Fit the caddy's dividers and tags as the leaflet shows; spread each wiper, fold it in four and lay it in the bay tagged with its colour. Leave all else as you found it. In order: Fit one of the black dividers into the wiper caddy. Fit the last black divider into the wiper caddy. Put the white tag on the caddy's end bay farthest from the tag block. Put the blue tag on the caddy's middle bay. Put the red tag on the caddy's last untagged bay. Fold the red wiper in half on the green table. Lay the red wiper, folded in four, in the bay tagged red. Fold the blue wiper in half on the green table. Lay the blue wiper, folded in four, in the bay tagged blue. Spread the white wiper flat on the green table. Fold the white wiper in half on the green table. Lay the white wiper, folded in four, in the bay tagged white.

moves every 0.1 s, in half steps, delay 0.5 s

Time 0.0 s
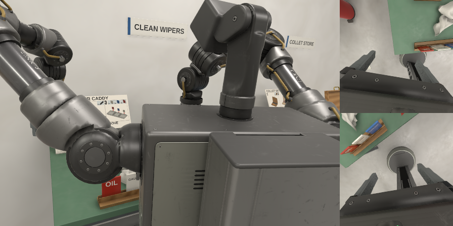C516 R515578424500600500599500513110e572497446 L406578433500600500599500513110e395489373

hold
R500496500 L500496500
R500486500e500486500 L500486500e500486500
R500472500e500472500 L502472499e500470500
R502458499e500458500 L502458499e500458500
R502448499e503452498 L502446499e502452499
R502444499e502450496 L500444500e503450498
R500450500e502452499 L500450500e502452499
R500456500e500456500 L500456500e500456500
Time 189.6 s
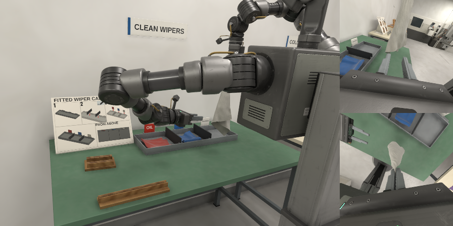C516 R576528541501600500538500593002e639450539 L540582521583515554555497416032e455534437

R492506530500540500500 L537508517500456510500
R495506531500540500500 L536508516501456509500e587670531
R496504525502534499500 L534506513504460505500e617698501
R497504520503528500500 L529506509504466502500e653710468
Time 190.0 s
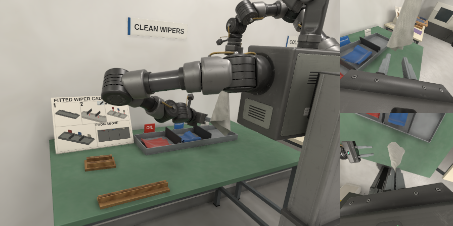C516 R575529546500600500556500583002e638451539 L548585524563532571576496435032e456537443

R495502516501524502500 L523506508508468501500e694706443
R496502518501524502500 L524506510514464502500e742690421
R497504520500526500500 L528508512517458503500e770652408
R499504518500524500500 L529508513520454503500e750596408
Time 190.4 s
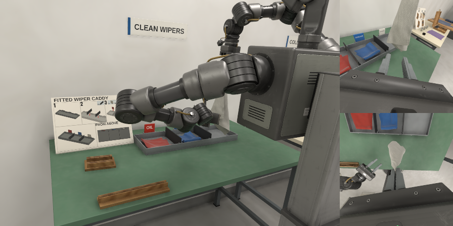C516 R574530552500600500577500564002e636453540 L557586527536536586592501461032e467560453

R499502516500520500500 L531506512524454502500e703548422
R497500510500514500500 L533502511527458500500e646520449
R496502505500508500500 L531500509530464500500e602506473
L526500506526474501500e563500491
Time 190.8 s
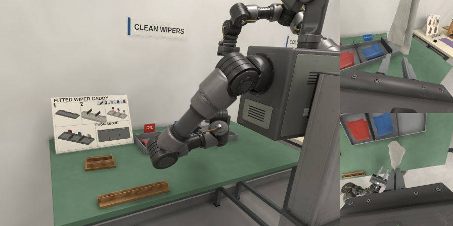C516 R573530556500600500588500548002e635455541 L563587529517531593598503481032e502599444

L520500503519484499500
L511498502510492500500
hold
hold
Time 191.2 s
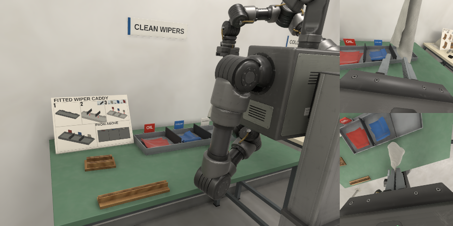C516 R573531559500600500594500535002e633456542 L570588531488517598599503511032e543612428

hold
hold
hold
hold
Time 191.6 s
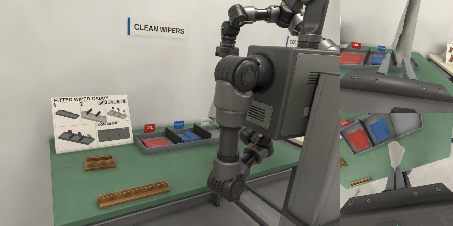C516 R572531559500600500594500534002e633456542 L574588532475504597597500525032e553612427

hold
hold
hold
hold
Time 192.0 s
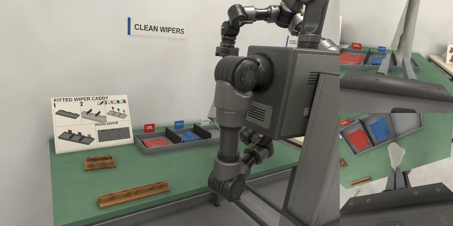C516 R572531559500600500594500534002e633456542 L574588532475504597597500525032e553612427

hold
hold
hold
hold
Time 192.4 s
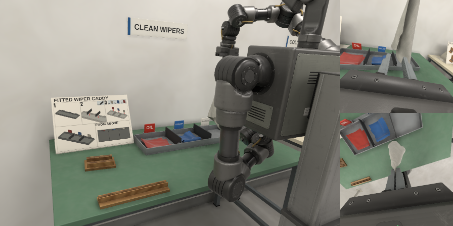C516 R572531559500600500594500534002e633456542 L574588532475504597597501525032e553612427

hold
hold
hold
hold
